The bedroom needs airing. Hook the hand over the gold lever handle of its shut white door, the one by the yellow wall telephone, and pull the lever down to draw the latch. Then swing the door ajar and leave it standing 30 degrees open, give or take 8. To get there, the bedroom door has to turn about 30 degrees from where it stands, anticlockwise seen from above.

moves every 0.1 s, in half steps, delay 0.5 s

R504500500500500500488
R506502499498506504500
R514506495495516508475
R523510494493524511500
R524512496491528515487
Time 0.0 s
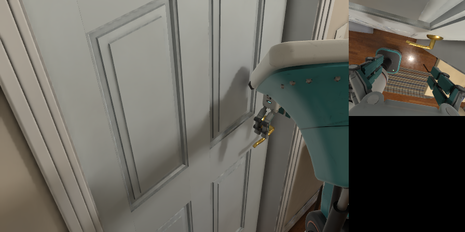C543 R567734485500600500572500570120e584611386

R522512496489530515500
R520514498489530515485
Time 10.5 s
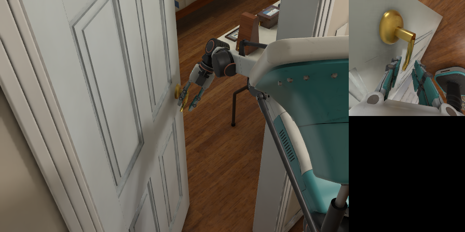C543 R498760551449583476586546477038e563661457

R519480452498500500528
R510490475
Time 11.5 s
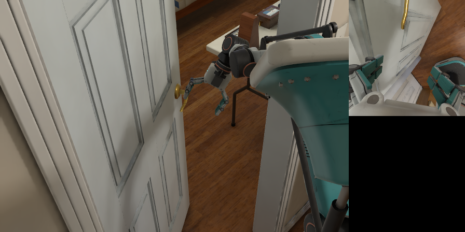C543 R509744526449583476586546477120e569637439

hold
hold
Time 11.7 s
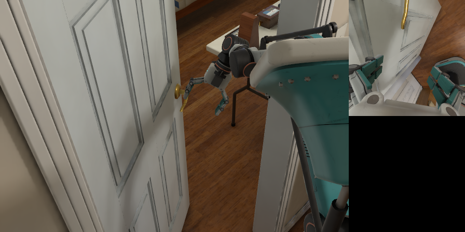C543 R509744526449583476586546477120e569637439

hold
hold
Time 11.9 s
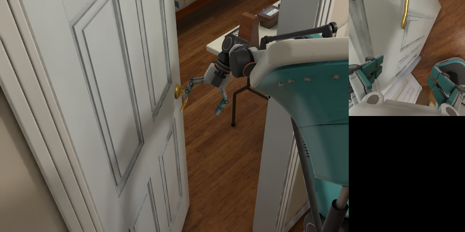C543 R508744526449583476586546477120e569637439

hold
hold
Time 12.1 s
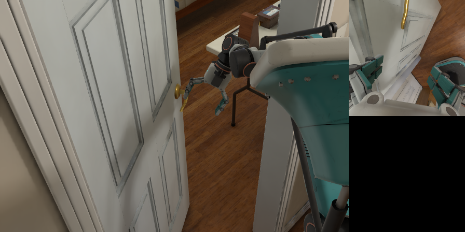C543 R508744526449583476586546477120e569637439

hold
hold
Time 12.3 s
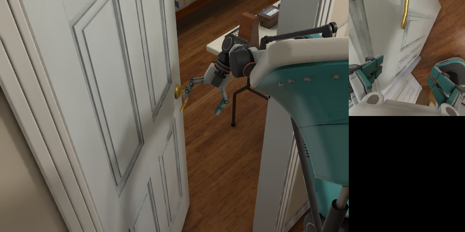C543 R508744526449583476586546477120e569637439

done
